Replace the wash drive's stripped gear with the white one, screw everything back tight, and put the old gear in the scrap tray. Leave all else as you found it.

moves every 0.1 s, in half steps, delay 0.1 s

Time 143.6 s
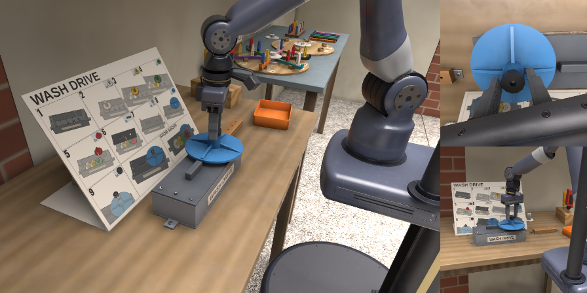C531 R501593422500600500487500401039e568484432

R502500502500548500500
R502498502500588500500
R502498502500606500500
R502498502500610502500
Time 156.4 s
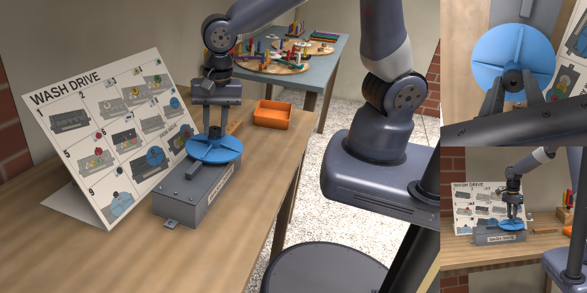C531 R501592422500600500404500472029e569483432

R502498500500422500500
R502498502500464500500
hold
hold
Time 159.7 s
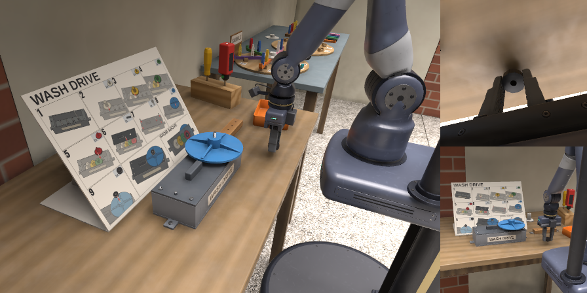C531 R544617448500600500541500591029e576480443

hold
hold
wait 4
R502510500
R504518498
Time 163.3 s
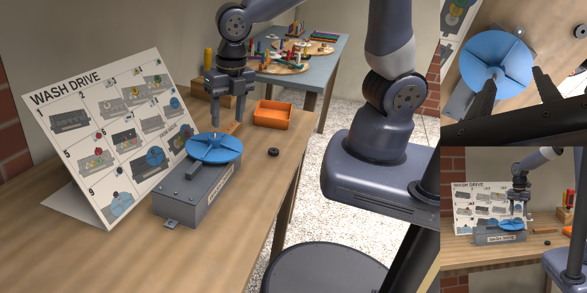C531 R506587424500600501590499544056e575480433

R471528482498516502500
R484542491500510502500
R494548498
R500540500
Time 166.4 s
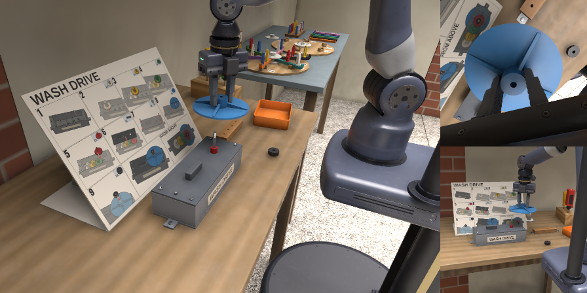C531 R505582444499600500584501555033e577479441

R506532620502470500500
R498532618502470500500
R490530618502470500500
R482532619502470500500
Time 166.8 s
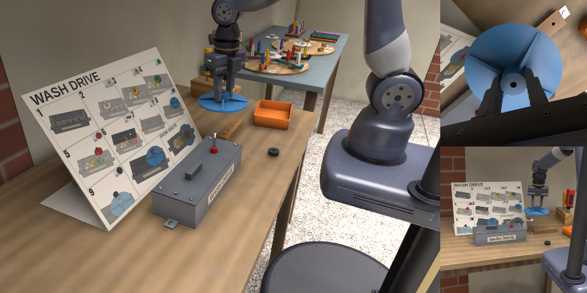C531 R506588467500600500571500571033e573482448

R476534615502470500500
R472538613500470500500
R471546601500474500500
R474556585502478502500
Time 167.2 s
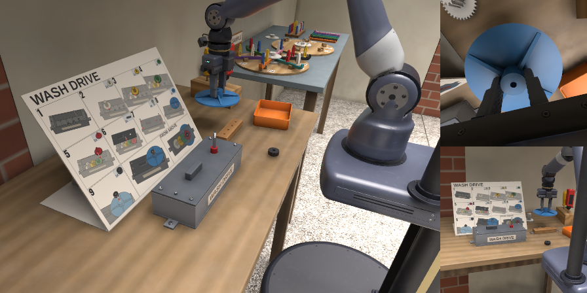C531 R501596492500600499553500585033e563490461

R481560557502484502500
R488560535502490500500
R493550518
R498536506
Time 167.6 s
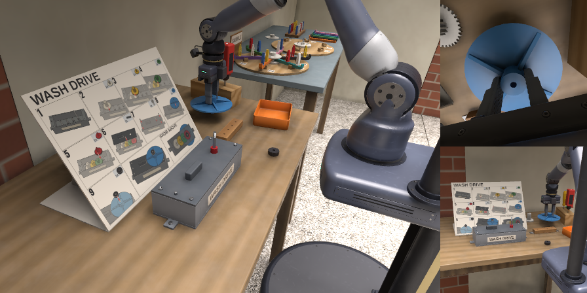C531 R496610507500600500541500591033e554501472

R500518500
hold
hold
hold
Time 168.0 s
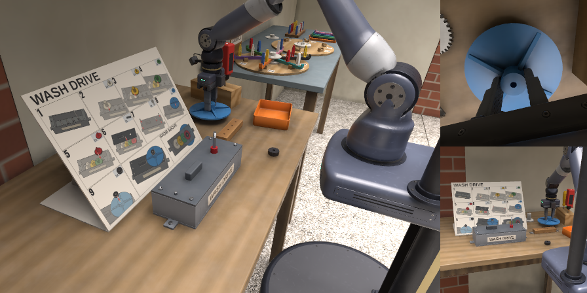C531 R496614507500600500542500591033e553502473

R502498500
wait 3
R504508500
R504518500
R504520500
R502516498
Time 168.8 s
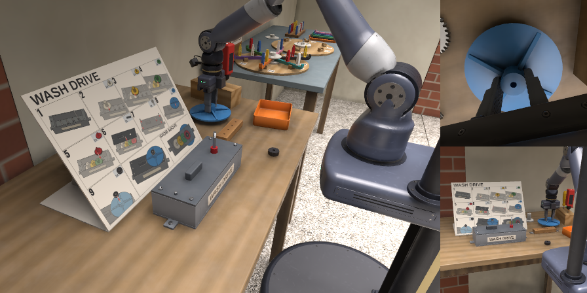C531 R496617507500600500542500591033e551504473

R502512498
R502508500
R502502500
hold
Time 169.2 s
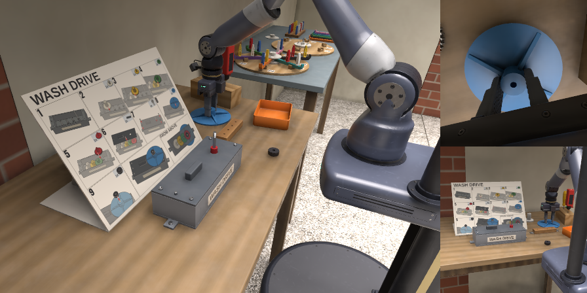C531 R496620507500600500542500591033e551505474

hold
R502498500500498500535
hold
hold
hold
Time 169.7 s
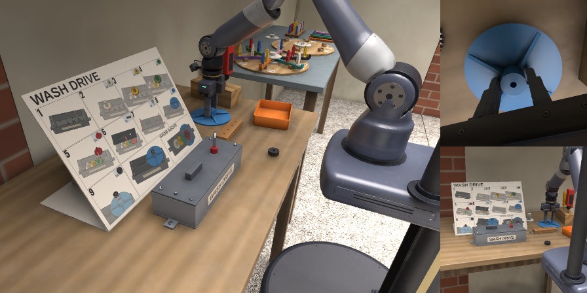C531 R496619507500600500541500591043e551505474

hold
hold
hold
hold
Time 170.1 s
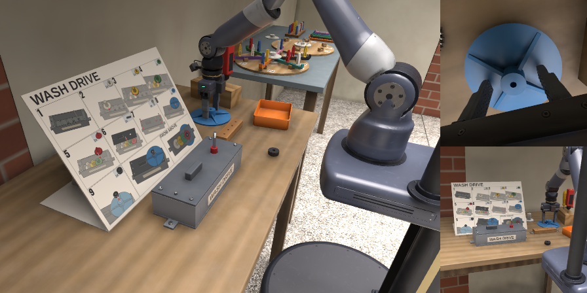C531 R496619507500600500541500591068e551505474

R502490498
R504472498500502502500
R514452499504502508500
R526438499507502514500
R538432498511504519500
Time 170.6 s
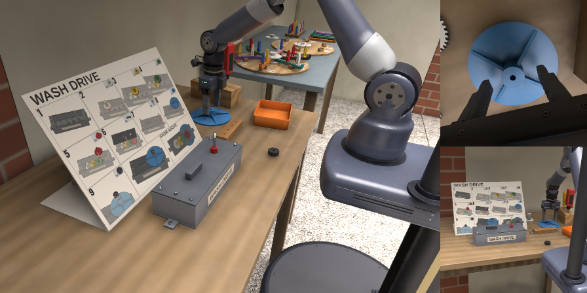C531 R498612507496600502542500591068e558497471

R546436498515506525500
R550442503517506529500
R552448507517506529500
R550454511517506529500
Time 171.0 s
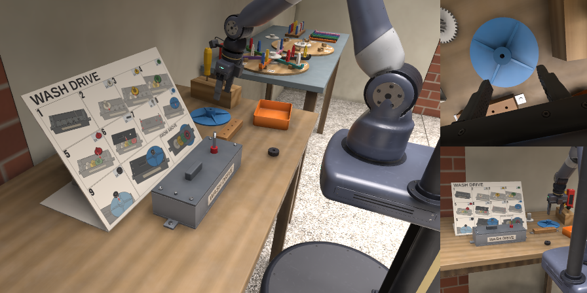C531 R508599507477596514546498589068e575484462

R545458516517506529500
R543462522517506529500
R541462528517506529500
R537466530515504527500
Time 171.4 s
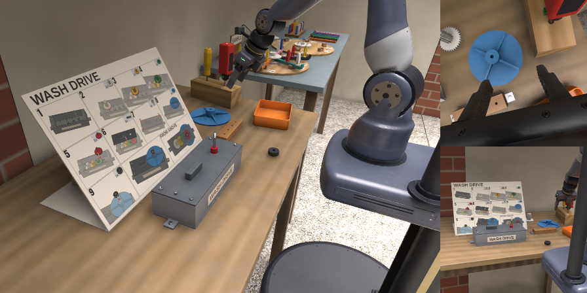C531 R518590511457586527550498586068e588478456

R529472529513504523500
R523476527511504519500
R521478525509504516500
R521476527509504516500
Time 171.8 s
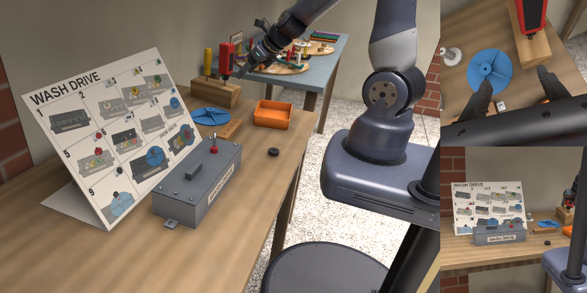C531 R524584518445575536553499585068e594477455

R521476529511504519500
R521476529511502519500
R517480527509502514500
R511484521507502510500
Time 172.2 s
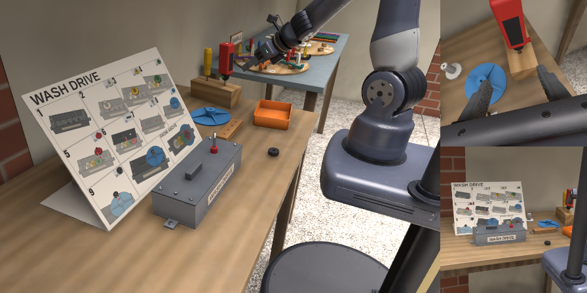C531 R528579524436565542555500583068e597476455

R505492510
R502496502
hold
hold
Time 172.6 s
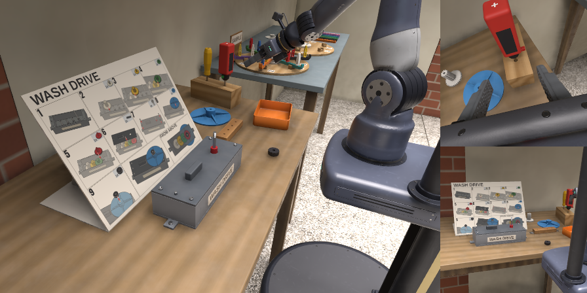C531 R529577526435561544556500583068e597476455

hold
hold
R500500500
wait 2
R488510507
R473522519
R463534528
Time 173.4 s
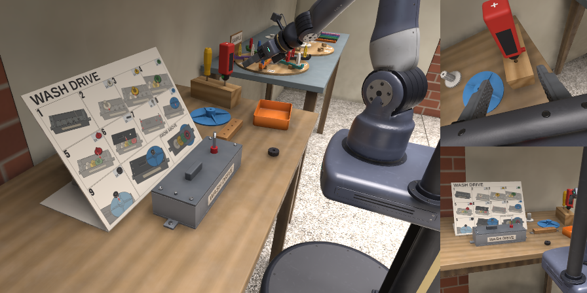C531 R526580528435562544556500583068e594478459

R456538534
R450544539500498500500
R446546539
R450544535
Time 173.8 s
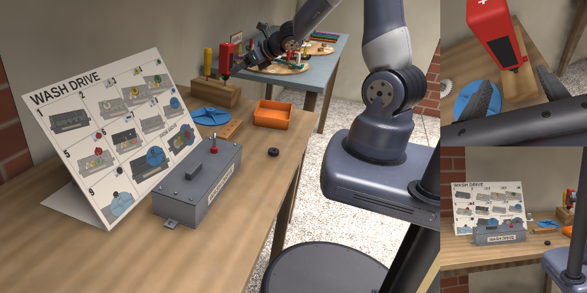C531 R515590536435562543555500583068e583484472

R461536528
R471526521
R477518511
R484510499
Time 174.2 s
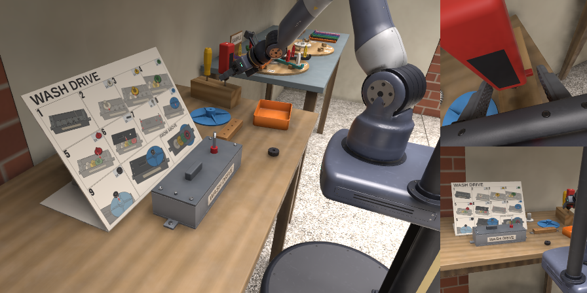C531 R508596541435562544555500583068e576490478

R489504489
R491500488
R493498486
hold
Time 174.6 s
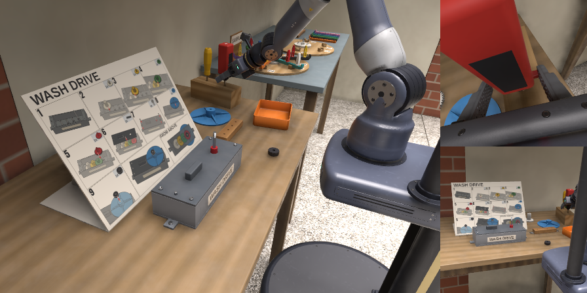C531 R505597539435562544555500583068e575491477

R500496498
R506486504
R508472508
R508468506498500498500
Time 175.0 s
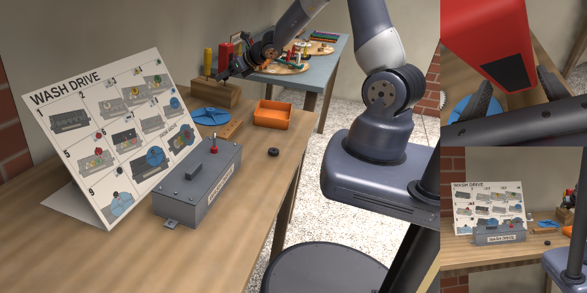C531 R506594539434562544555500583068e576489476

R504472502494500494500
R504472502494500492500
R504472502494500492500
R502474500492498492500
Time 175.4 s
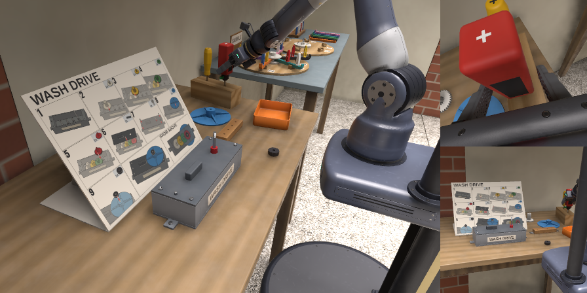C531 R506588540438567541555500583068e580486472

R500478500493498490500
R502482502493500490500
R502480502493502490500
R504482502493502488500
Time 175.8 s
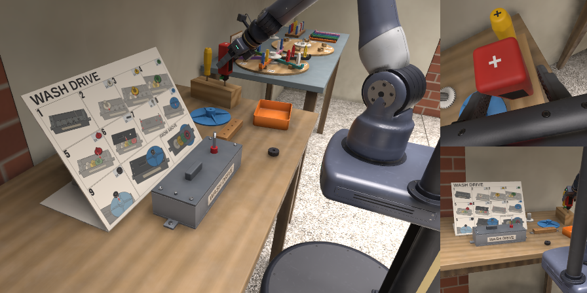C531 R506583540443574537555501584068e581485470

R504488500487500481500
R502496502483500473500
R502502502482502469500
R502504502480502469500
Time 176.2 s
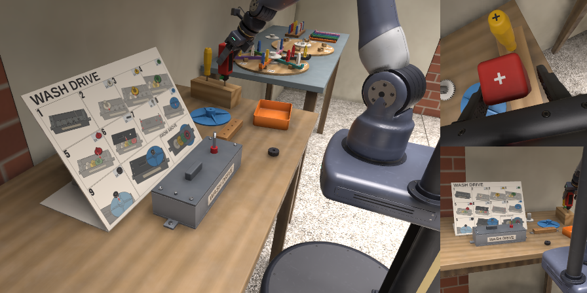C531 R507582540458586528555500583068e579486471

R502504502480500469500
R500504500480500469500
R500504498479500471500
R502504498479500471500
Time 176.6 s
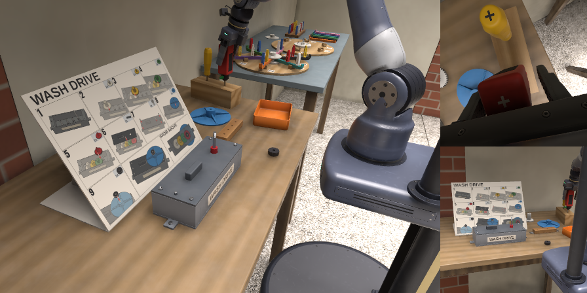C531 R507583541479597513555500583068e572492477

R506508498480500469500
R506512496481500471500
R506508496487500481500
hold
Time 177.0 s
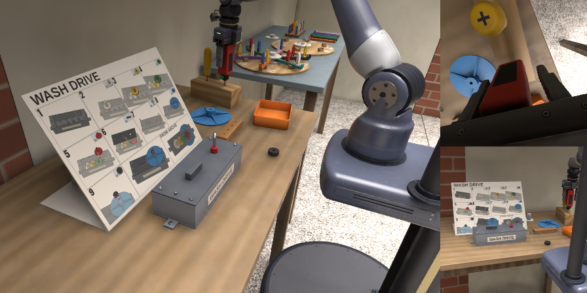C531 R507585540499600500556500583068e565500483

hold
R502500498500500500500
R500500498500500500460
R500498498500500500460
R502498498500500500460
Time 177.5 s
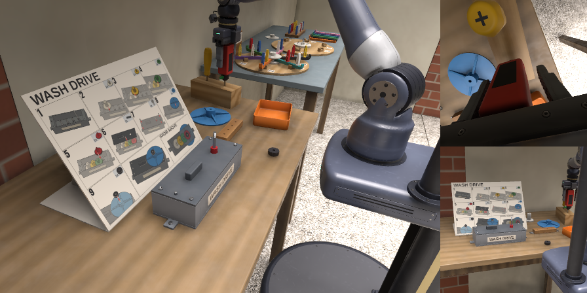C531 R507585540500600500555500583063e564500483

R502498498500500500460
R502498500500500500460
R502498500500500500490
R502498500500500500490
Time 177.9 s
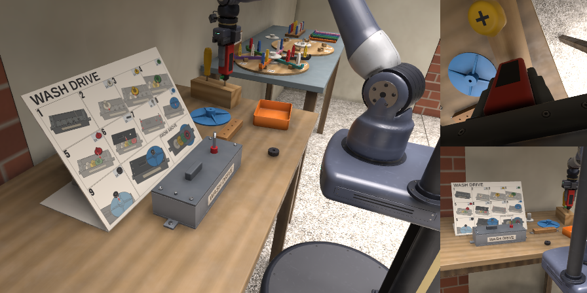C531 R508585540500600500555500583042e564500483

R502486500500500500490
R502468498
R502448498
R502436500
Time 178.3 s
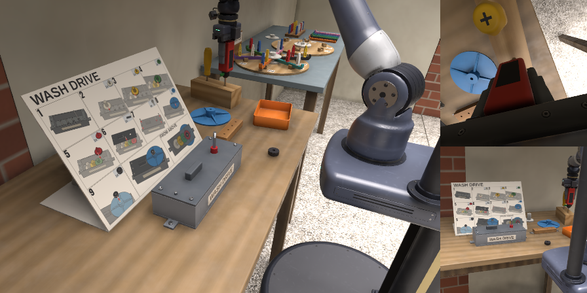C531 R508579540500600500555500583042e565499482

R502428500
R502426498
R502430494
R503436486
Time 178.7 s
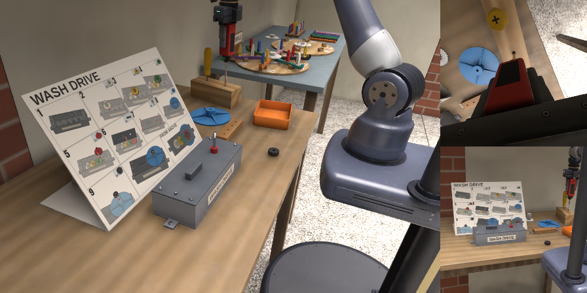C531 R508564540500600500555500583042e567496480

R504448466500498500500
R505460442
R506474416500496500500
R507486396500494500500
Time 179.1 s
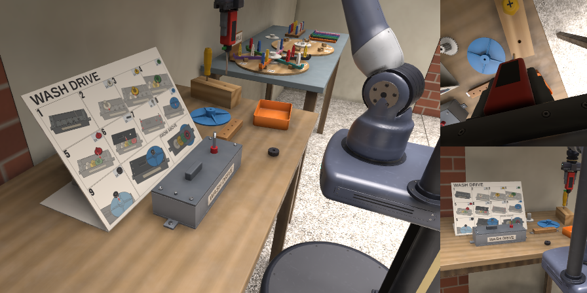C531 R508556528500600500554500584042e571489472

R510492380500494500500
R511494372500496502500
R511494372500496502500
R509494370498494500500
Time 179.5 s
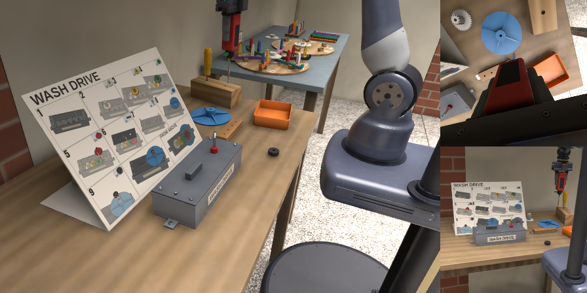C531 R510555501499600501551500586042e581480456

R509496370498494500500
R509496370500494500500
R511494368500494500500
R511494370498494500500
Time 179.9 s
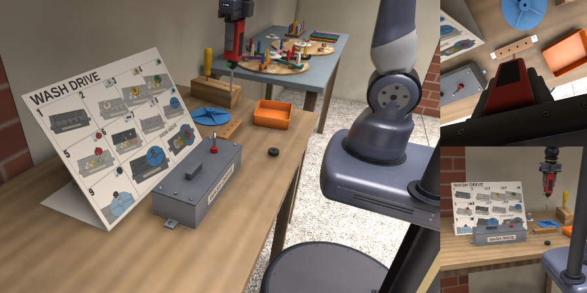C531 R512555472499600501547499588042e590476444

R508496374498494500500
R506496374498494500500
R506498384
R507504396498496500500
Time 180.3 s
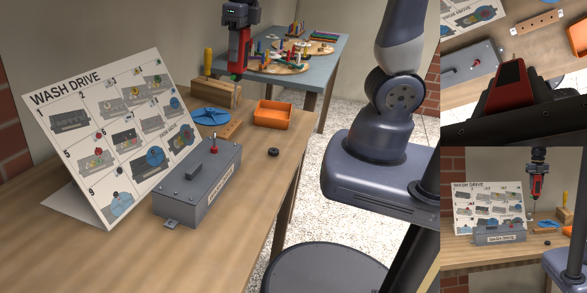C531 R514555445499600501543500590042e596475438

R506516420
R503526444500498502500
R502532468500498500500
R501530486
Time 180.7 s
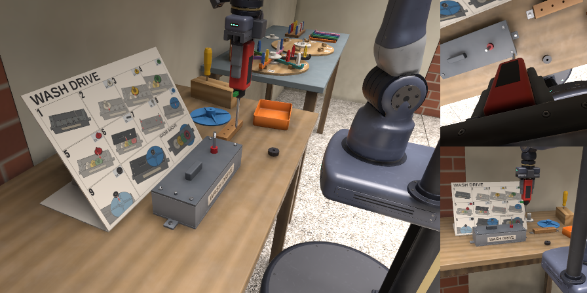C531 R515561431499600501541499591042e595475436

R500518496
hold
hold
hold
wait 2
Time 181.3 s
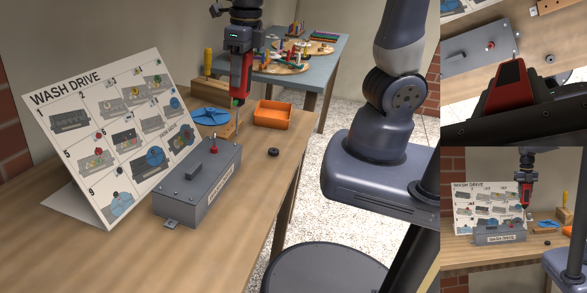C531 R515563431499600501541500591042e594475436

R502496504
hold
hold
hold
R500508500
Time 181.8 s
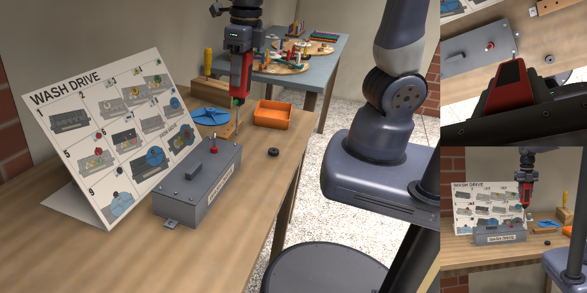C531 R515563431499600501541500591042e594475436

R500518498
R502520500
R502516502
R502514502
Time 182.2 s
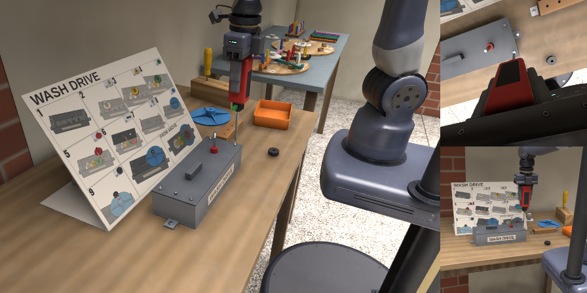C531 R515567431499600501541500591042e593475436

R502512500
R502510500
R502510500
R500512502
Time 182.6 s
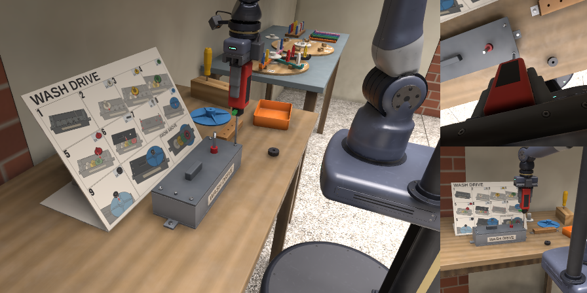C531 R515570431499600501541499591042e591475436

R500516502
R500518502
hold
hold
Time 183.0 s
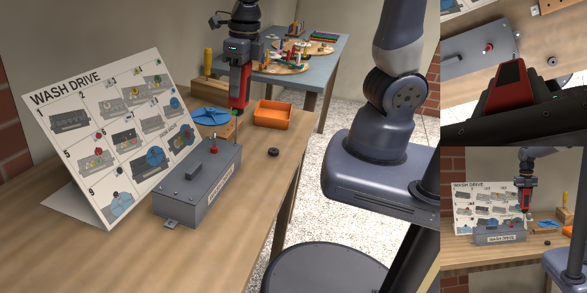C531 R515570431500600501541500591042e591475436

hold
hold
hold
hold
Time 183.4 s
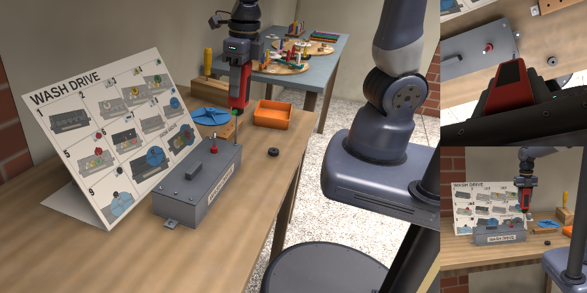C531 R515569431500600501541500591042e591475436

hold
hold
hold
R502520500
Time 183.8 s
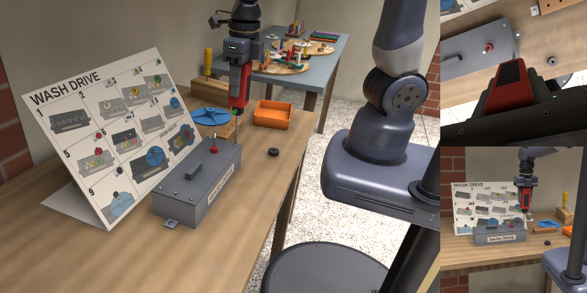C531 R515569431500600501541500591042e591475436

hold
R500520502
R500520502
hold
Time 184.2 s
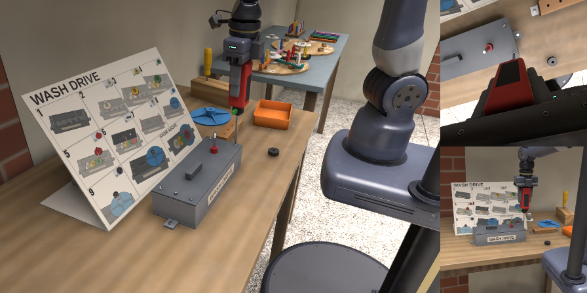C531 R515569431500600501541500591042e591475436

hold
hold
R500520500
hold
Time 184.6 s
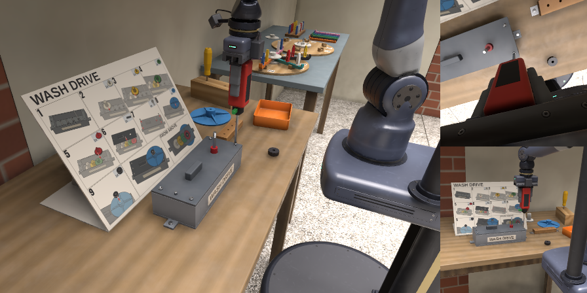C531 R515569431499600501541499591042e591475436

R500520502
hold
R502520502
hold
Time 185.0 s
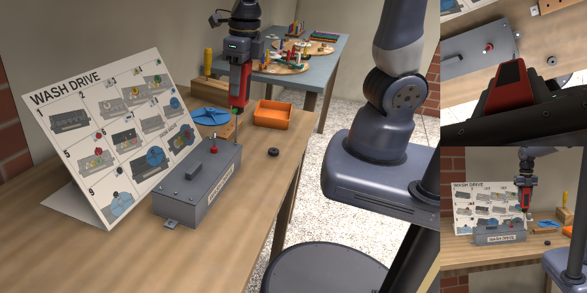C531 R515569431499600501541500591042e592475436

hold
R500518500
hold
hold
